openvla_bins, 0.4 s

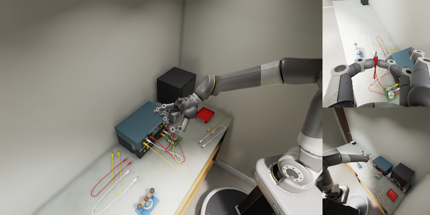R 33 92 791, -69 69 24, -45 -66 61, 3, tips 0 -16 159, 30 95 176, 0 11 161, -30 96 176. Base. Camera 1017, -1 -75 -67

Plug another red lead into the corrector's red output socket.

146 84 147 125 143 153 0 128 128 128 128 128 128 128 128 128 128 128 128 128 128 128
